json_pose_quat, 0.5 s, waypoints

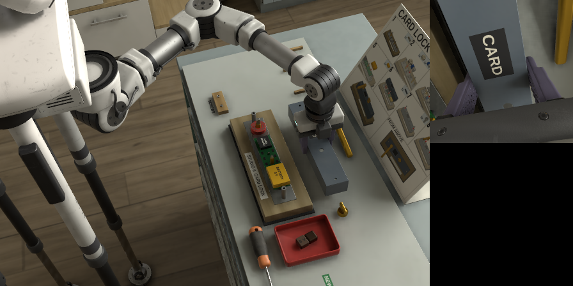R 733 -94 917, 0 1 -100, 100 -1 0, 56. Base. Camera 374 -911 2013, 8 64 -77, 97 -24 -10
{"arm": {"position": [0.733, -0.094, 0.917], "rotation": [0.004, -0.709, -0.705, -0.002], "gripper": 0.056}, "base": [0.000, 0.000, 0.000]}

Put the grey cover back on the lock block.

{"arm": {"position": [0.662, -0.089, 0.991], "gripper": 0.046}}
